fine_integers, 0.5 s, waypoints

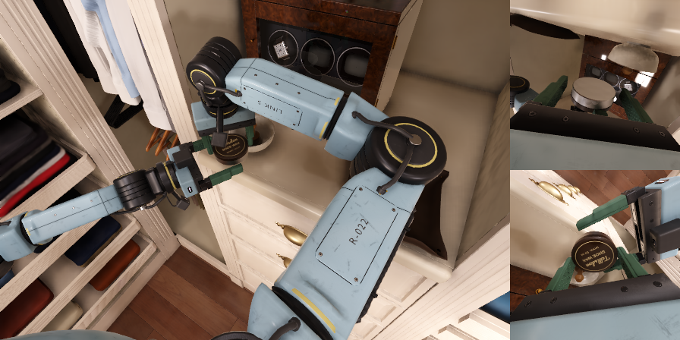R 464 -279 112, 18 0 -98, -4 100 -1, 77. L 460 -270 87, 24 -97 0, 97 24 0, 96. Camera -2 -275 569, 64 -7 -77, -20 -98 -7
46362,-27864,11214,-564,29632,-28,7748,46005,-27008,8678,10295,13163,-10226,9600

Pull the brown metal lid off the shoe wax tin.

46350,-27814,11265,-564,29628,-27,6785,46207,-27760,8745,10294,13094,-10182,5600
